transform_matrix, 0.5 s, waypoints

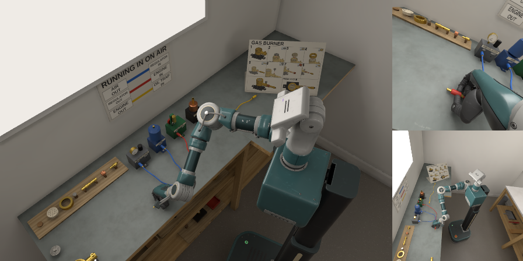R 520 124 -6, 10 23 -97, 92 -39 0, 0, tips 18 35 105, 19 56 106, 7 44 70, -10 40 62, -21 40 55. Base. Camera 74 571 1227, 30 -56 -77, -89 -45 -3
matrix: 0.380 0.920 0.097 0.520 0.891 -0.392 0.230 0.124 0.249 -0.001 -0.968 -0.006; gripper: 0.000; thumb: 0.018 0.035 0.105; index: 0.019 0.056 0.106; middle: 0.007 0.044 0.070; ring: -0.010 0.040 0.062; little: -0.021 0.040 0.055
base: 0.000 0.000 0.000

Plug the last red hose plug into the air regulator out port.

matrix: 0.380 0.920 0.097 0.520 0.891 -0.392 0.230 0.124 0.249 -0.001 -0.968 0.005; thumb: 0.020 0.053 0.095; index: 0.023 0.038 0.096; middle: 0.007 0.044 0.065; ring: -0.010 0.041 0.057; little: -0.021 0.041 0.052
